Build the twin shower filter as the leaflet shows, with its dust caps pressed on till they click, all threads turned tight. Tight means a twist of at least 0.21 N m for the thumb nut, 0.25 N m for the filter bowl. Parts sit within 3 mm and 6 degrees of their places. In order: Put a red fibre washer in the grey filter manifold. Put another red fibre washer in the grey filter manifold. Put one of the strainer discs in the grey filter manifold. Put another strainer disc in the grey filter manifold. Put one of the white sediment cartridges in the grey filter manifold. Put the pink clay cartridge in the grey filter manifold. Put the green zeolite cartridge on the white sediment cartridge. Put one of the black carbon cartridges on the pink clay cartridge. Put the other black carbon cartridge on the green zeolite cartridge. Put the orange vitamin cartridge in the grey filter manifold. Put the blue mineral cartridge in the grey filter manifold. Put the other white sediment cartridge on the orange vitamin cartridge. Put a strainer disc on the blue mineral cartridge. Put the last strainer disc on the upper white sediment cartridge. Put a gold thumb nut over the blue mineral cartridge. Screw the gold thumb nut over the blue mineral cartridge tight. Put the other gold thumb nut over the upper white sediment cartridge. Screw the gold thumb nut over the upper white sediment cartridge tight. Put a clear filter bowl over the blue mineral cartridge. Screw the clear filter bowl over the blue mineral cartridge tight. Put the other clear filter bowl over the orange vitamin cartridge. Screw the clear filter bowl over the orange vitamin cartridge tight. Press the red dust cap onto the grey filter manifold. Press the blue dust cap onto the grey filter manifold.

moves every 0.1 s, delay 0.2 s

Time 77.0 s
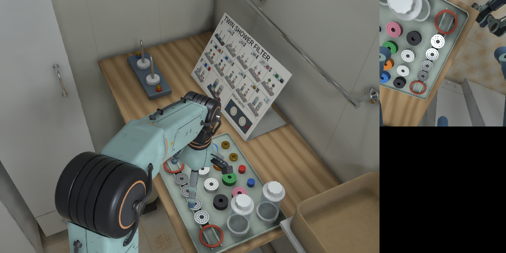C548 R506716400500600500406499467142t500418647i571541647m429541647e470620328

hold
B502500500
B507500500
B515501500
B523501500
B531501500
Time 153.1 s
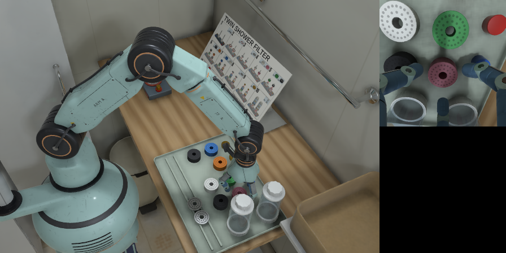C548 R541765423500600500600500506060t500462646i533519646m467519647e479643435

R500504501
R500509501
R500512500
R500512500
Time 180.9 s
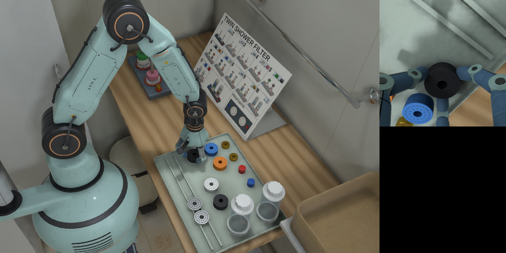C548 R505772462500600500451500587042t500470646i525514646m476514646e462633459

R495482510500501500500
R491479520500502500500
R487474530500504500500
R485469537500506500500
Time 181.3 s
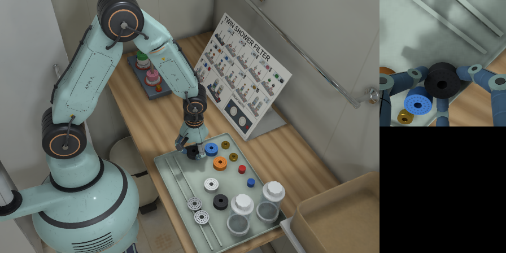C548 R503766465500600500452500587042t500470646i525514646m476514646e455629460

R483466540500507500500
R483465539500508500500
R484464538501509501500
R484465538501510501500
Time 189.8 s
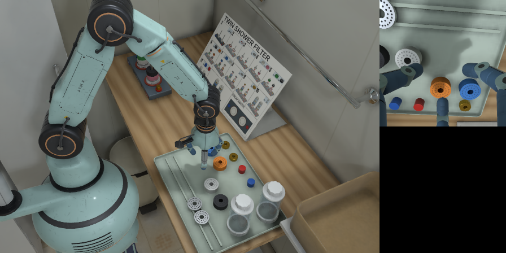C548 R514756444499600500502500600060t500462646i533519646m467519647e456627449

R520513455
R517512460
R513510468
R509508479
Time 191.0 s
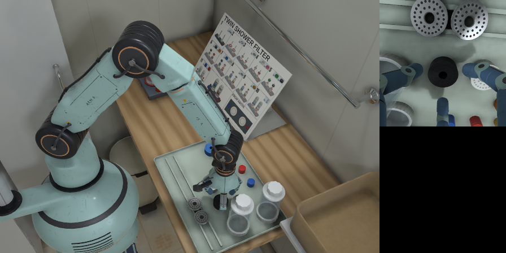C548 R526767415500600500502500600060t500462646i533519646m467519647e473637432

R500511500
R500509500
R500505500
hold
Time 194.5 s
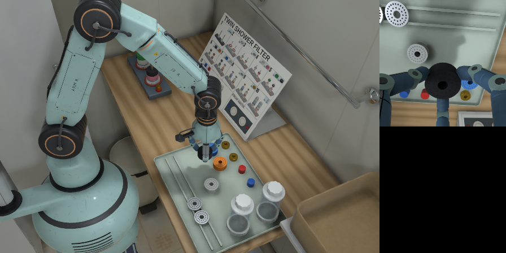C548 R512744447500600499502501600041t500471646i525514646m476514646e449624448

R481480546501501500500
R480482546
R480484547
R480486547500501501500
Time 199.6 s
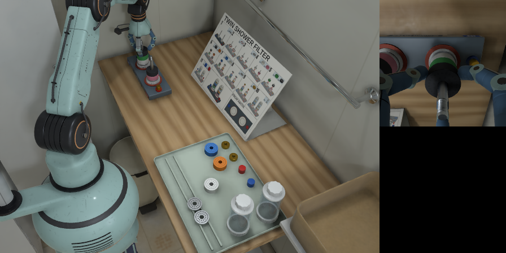C548 R451751582500600499508501600047t500468646i527516646m473516646e428652506

R500499500i501501500
R500492500t500500501
R500482500
R500474500
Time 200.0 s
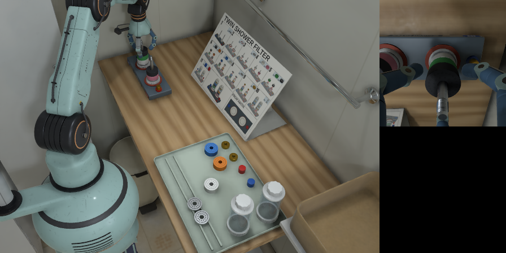C548 R451750582500600499508501600060t500462646i532519646m467519646e428652506

R501469499
R504467494
R507467487500499500500
R514474474500498500500
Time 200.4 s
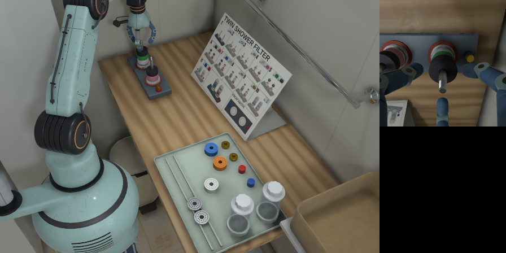C548 R451738581500600500508500600059t500462647i532519646m467519646e427646502

R522481463500496500500
R526489456500495500500
R526497454499494500500
R526502454499494500500
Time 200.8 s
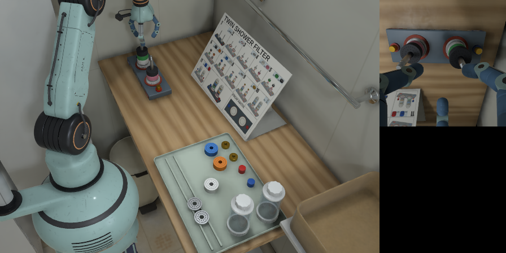C548 R459728569500600500503500600059t500462647i532519646m467519646e428636490

R527505454499494500500
R527507454499493500500
R527509454499493500500
R526510454500493500500
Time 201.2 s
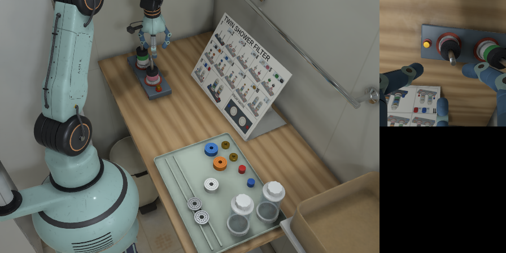C548 R469729551499600500496500600059t500462647i532519646m467519646e430631482

R526511455500493499500
R526512455499493499500
R526513455499492500500
R526514456499492500500
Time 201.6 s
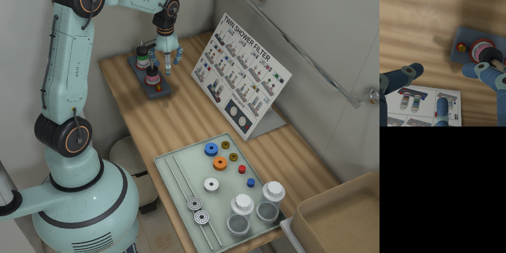C548 R481733531499600501485499599059t500462647i532519646m467519646e432627474

R525514456499493499500
R525515455499493499500
R526516455499492499500
R526517455500492499500
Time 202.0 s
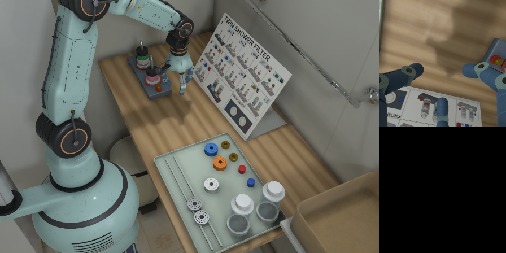C548 R493739512499600500473500596059t500462647i532519646m467519646e437625469

R525517457500493500500
R525517457499494500500
R525518456499494499500
R525520456499493499500
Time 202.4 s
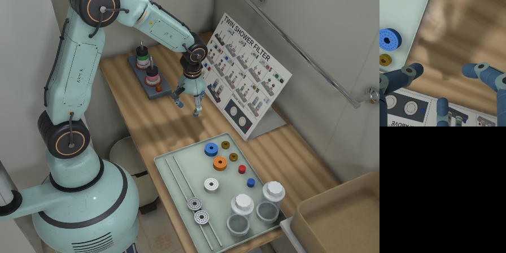C548 R504746493499600501463499593059t500462647i532519646m467519646e444626465

R525520457499494499500
R525520458499495499500
R524520459500495500500
R522519462500496500500
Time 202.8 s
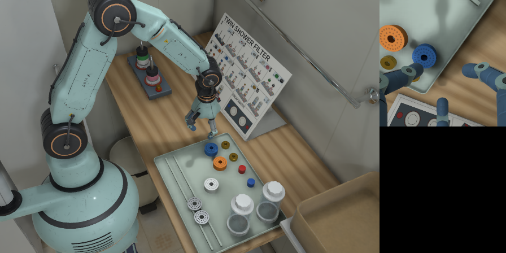C548 R515754473500600500454500589059t500462647i532519646m467519646e456630460

R518517467499497499500
R513513477
R508508486
R504505493
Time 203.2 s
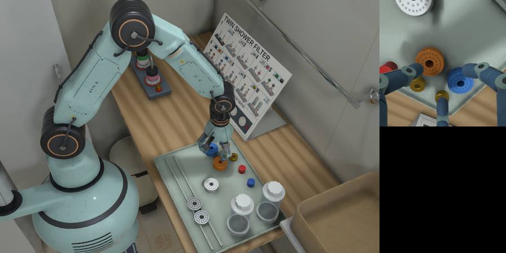C548 R525763457499600500448499586059t500462647i532519646m467519646e467635454

R501502498500500500500
hold
hold
hold
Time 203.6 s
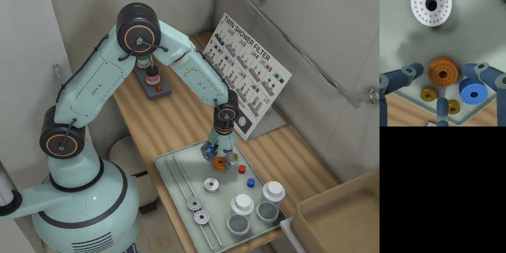C548 R527765453500600500448500585059t500462647i532519646m467519646e470637452

hold
R500507501
R500514501
R501516500
R500513500
R500508500
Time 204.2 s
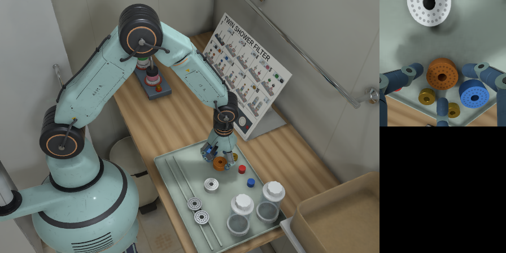C548 R527768453500600500448500585059t500462647i532519646m467519646e472639453

hold
hold
hold
Rt500505500i497498501m504498500
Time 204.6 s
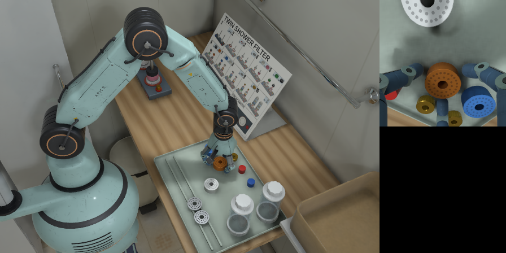C548 R527772453500600500448500585059t500462647i532519646m467519646e474641453

hold
Rt500505500i497498500m504498500
Rt500505500i496497500m504498500
Rt500505500i495497500m504498500
Rt500505500m504498500
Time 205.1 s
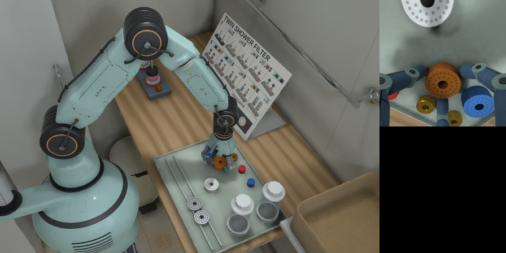C548 R527772453500600500448500585051t500467647i530517647m471517646e474641453

Rt500505500i496497500m504498500
Rt500503499i497498499m502499499
Rt500507497i490494496m509495497
Rt500512495i484491493m515491494
Rt500514495i483490492m517490493
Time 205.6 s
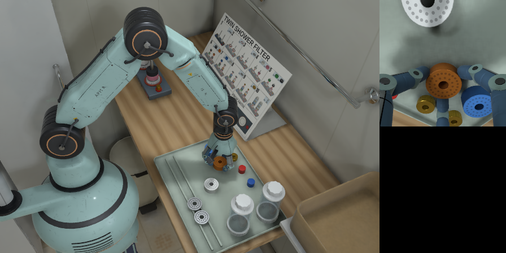C548 R527772453500600500448500585044t500471647i526516647m473516647e474641453

Rt500513495
Ri484490493
hold
hold
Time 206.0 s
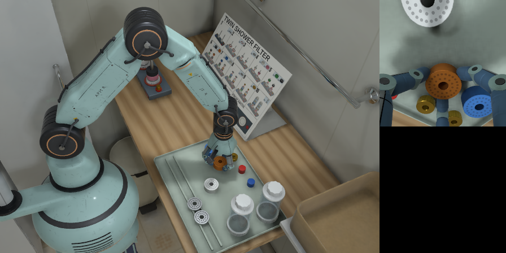C548 R527772453500600500448500585041t500473646i525515646m474515646e474641453

R500492500
R498483502
R493474510500501500500
R487468520500503500500
R481468531500505500500
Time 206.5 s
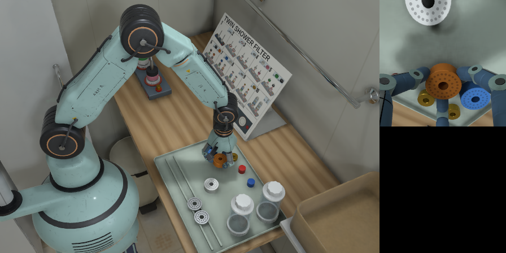C548 R527767454500600500448500586041t500473646i525515646m474515646e471639453

R477472539500506500500
R474476542500507501500
R474477543500508501500
R473479544500508501500
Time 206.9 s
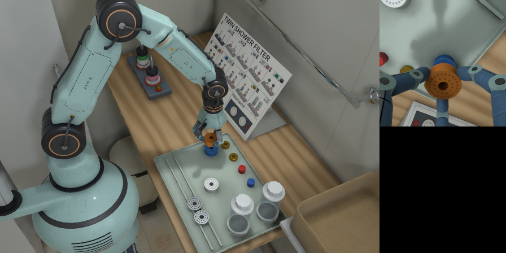C548 R518754468501600500455500589041t500473646i525515646m474515646e458631457

R473480544501508501500
R473480545501509500500
R473479544500509500500
R473478544500509501500
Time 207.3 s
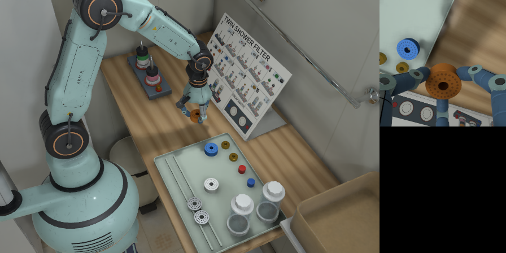C548 R506745487500600500466500594041t500473646i525515646m474515646e446626462

R473478543501510501500
R473478543501510501500i485489494m517492493
R473478543501509501500
R474481545501509501500
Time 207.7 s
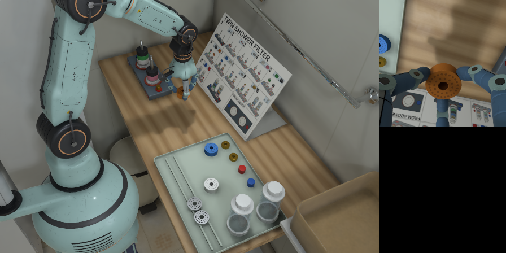C548 R494735506500600499481501598041t500473646i525515646m474515646e435624465

R474487546501509500500
R473493548500509500500
R473498548500508501500
R473501548501507501500
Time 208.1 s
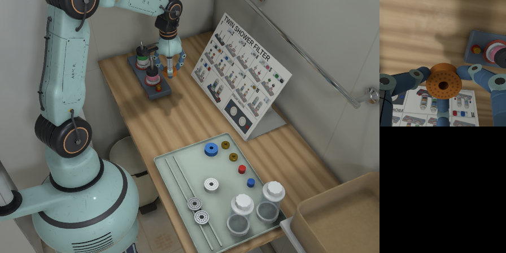C548 R482728526500600499494501600041t500473646i526515646m475515646e430624469

R473503547501507501500
R475505543501506500500
R479506537501504500500
R485506527i483490493m516491493
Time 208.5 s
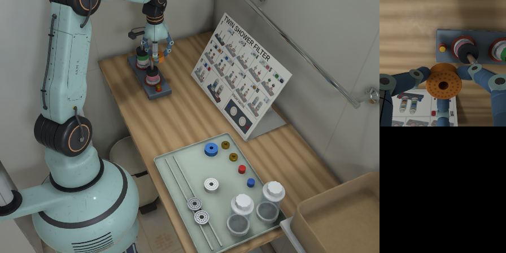C548 R469728546500600499505501600041t500473646i526515646m475515646e429628478

R491505517
R496503508
hold
hold
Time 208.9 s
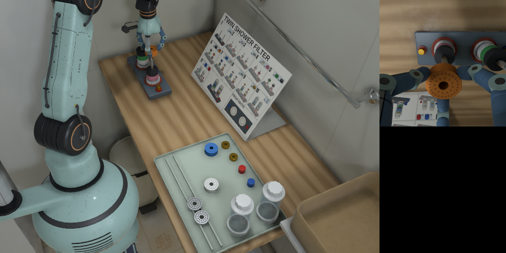C548 R463731556500600499508501600041t500473646i526515646m475515646e428632485

hold
R500502499
R500505499
R500507499
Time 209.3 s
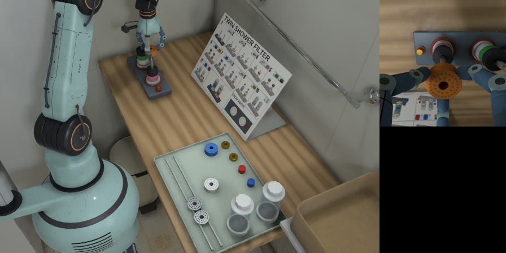C548 R463731556500600500508500600041t500473646i526515646m475515646e428632486

R499508499
R499510499
R500513500i483491493m515490493
R500519500
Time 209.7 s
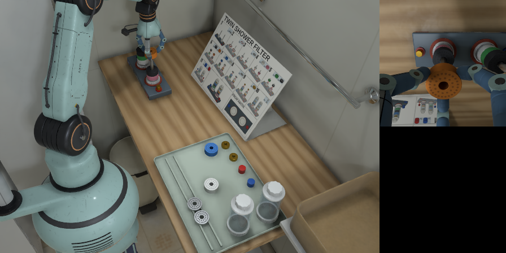C548 R463734556500600500508500600041t500473646i526515646m475515646e428633486

R500523500
R500525500
R500525500
R500519500
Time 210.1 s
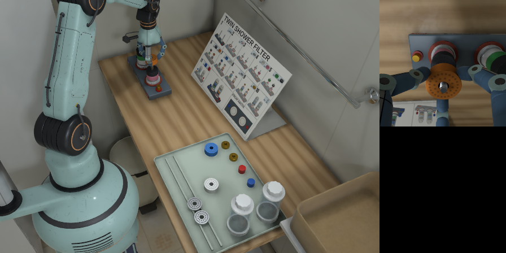C548 R463743556500600500508500600041t500473646i525515646m474514646e430635489

R500512500
R500506500
hold
hold
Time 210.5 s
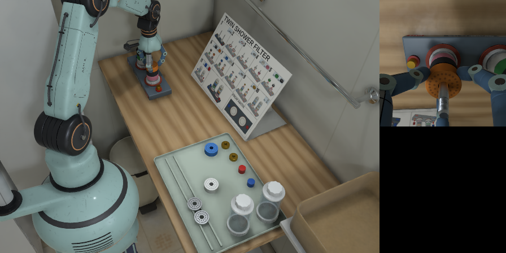C548 R463750556500600500508501600041t500473646i525515646m474514646e431638492

hold
Rt500506498i492495497m509496497
Rt500501500i499500500m501500500
Rt500498500i502501500m498501500
Rt500496500i503502500m497502500
Rt500491500i507504500m493504500
Rt500491500i507503500m493504500
Rt500494500i505502500m496502500
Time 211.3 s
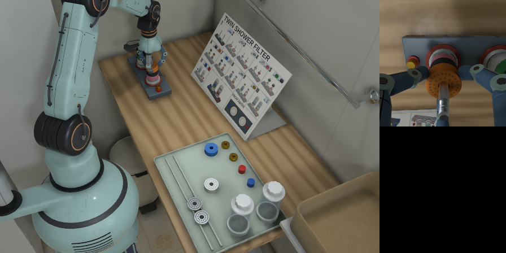C548 R463751556500600500508500600047t500469646i527517647m472516646e431638492

Ri502500500
R500495500
R500486500
R500477500
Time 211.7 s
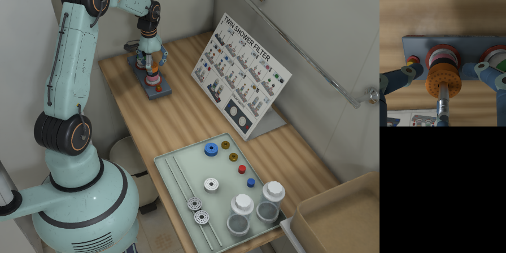C548 R463750556500600500508500600060t500462647i533519647m467519646e431638492

R500470500
R502467496
R506466490500499500500
R513472480500498500500
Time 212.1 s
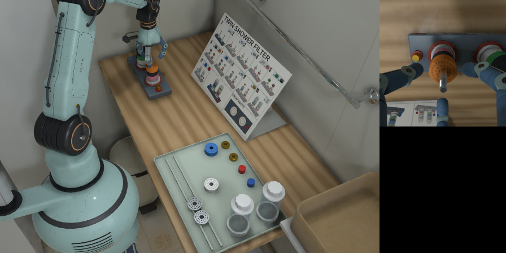C548 R463739556500600500508500600060t500462647i533519647m467519646e430635489

R521481468500496500500
R527491458500494500500
R529501454499494500500
R529508455499493500500
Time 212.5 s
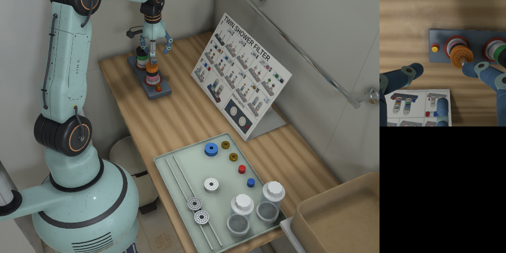C548 R472729543500600501502499600060t500462647i533519647m467519646e429627477

R529512456499492500500
R528515455499492500500
R528517455499492499500
R528518457500492499500
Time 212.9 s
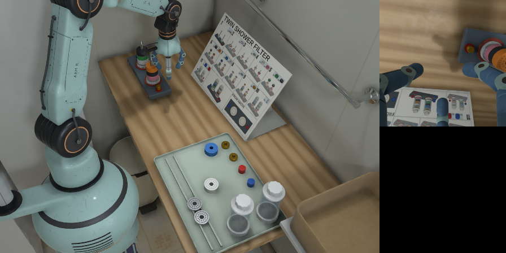C548 R483733525499600500492500600060t500462647i533519647m467519646e431625472

R527520458500492499500
R527522458499492499500
R527524457499492500500
R527525458499492500500
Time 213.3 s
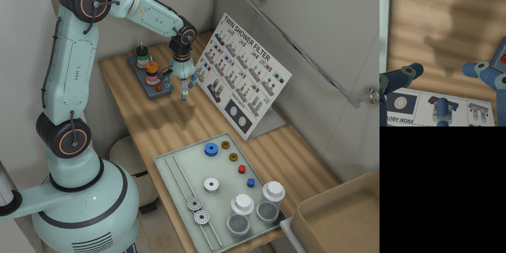C548 R497742504500600500478499598060t500462647i533519647m467519646e439626468

R526526458499493499500
R526525459500493499500
R526525458500493499500
R524524461499494499500
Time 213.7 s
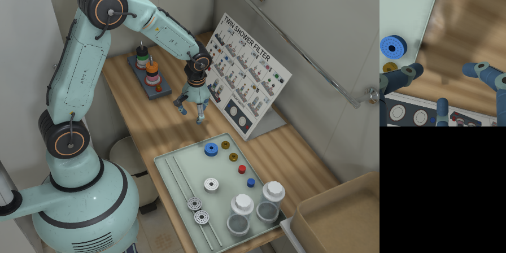C548 R507752488499600500469500595060t500462647i533519647m467519646e448628466

R522523466499496499500
R517519474499497500500
R512513482
R507508490500500499500
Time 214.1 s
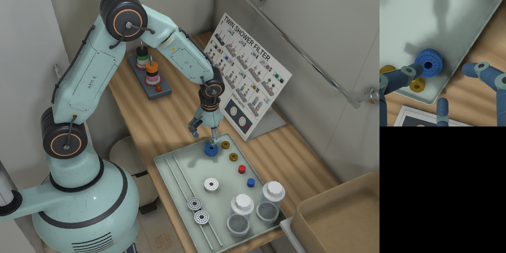C548 R518763471499600500461499592060t500462647i533519647m467519646e463635461

hold
R500500499
hold
hold
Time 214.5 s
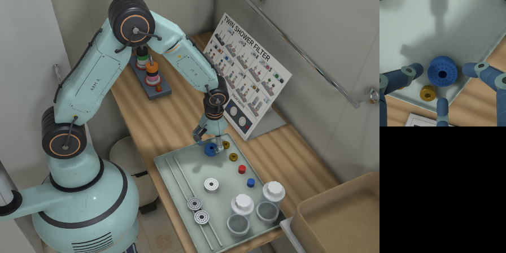C548 R520765469500600500460500592060t500462647i533519647m467519646e465636460

R500507500
R500514500
R500517500
R500514500
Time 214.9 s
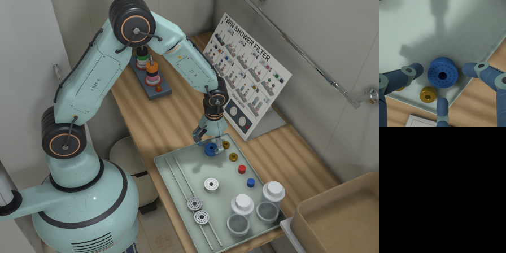C548 R520767469500600500461500592060t500462647i533519647m467519646e465636460

R500508500
hold
hold
hold
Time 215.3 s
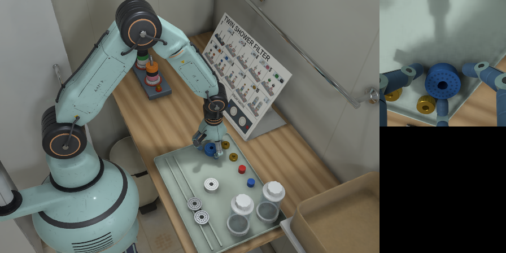C548 R520772469500600500461500592060t500462647i533519647m467519646e469639461

Rt500505500i496498500m504498500
hold
Rt500505500i496498500
Rt500505500i496498500m504498500
Rt500505500i496497500m504498500
Rt500505500i496497500
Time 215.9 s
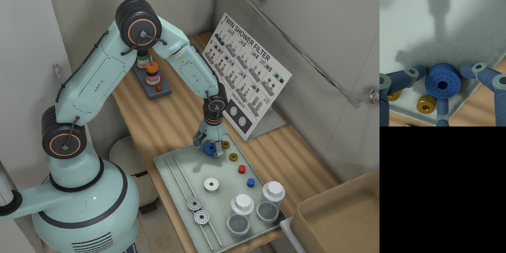C548 R520772469500600500461500592051t500467646i529517647m470517646e469639461

Rt500505500i496497500m504498500
Rt500502499i496498499m503498499
Rt500507497i490495496m509494497
Rt500512495i484491493m515491494
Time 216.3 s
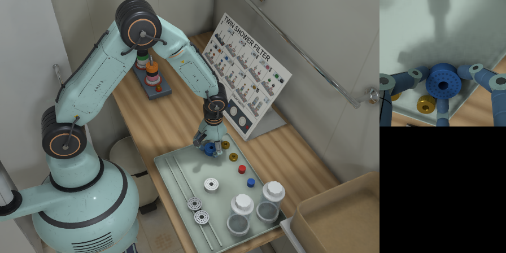C548 R520772469500600500461500592045t500471647i527515647m473516647e469639461

Rt500513495i483491492m516491493
Ri484491493m516491493
hold
hold
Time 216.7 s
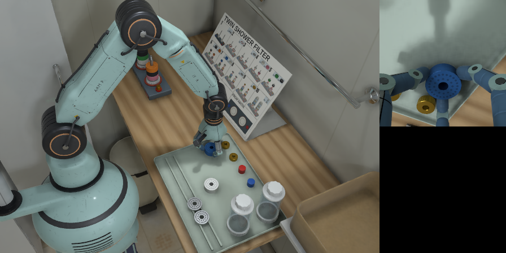C548 R520772469500600500461500592042t500472646i525515646m474515646e469639461

R500494500i484492494
R499487502
R495482509
R490478517500501500500
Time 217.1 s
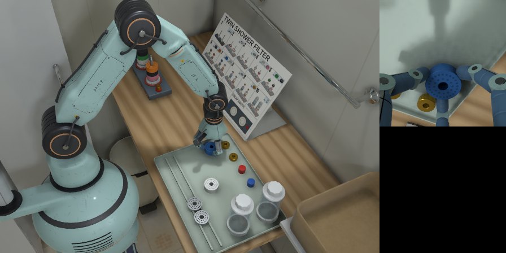C548 R520770469500600500461500592042t500472646i525514646m474515646e468639461

R484474526500502500500
R480470533500503500500
R478469536500504501500
R478469537500505501500
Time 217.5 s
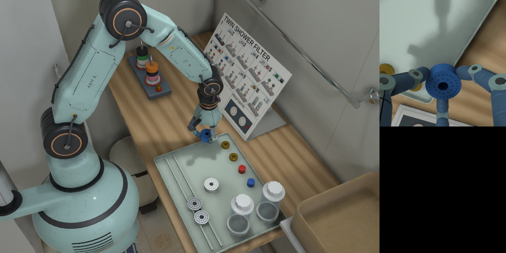C548 R515760477501600500462500593042t500472646i526514646m474515646e460633463

R478471537500505500500
R477472538500505500500
R477473539501506501500
R477474540501506501500
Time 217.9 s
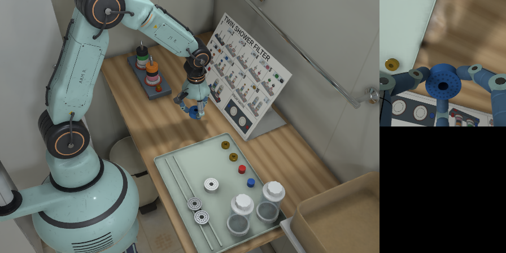C548 R503745496501600499470501595042t500472646i526514646m474515646e443626466

R477476540500506501500
R477478540500506501500
R476479541501506501500
R475480543501507500500
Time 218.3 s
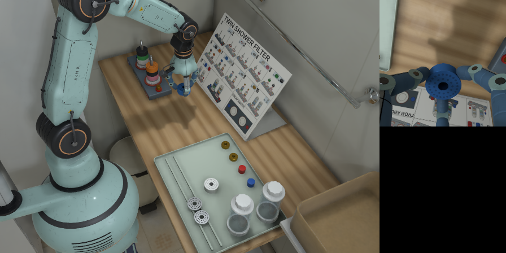C548 R494735511500600499478501598042t500472646i525514646m474515646e437625468

R474483544500507500500
R474486544500506501500
R475489544501506501500
R474491544501506500500
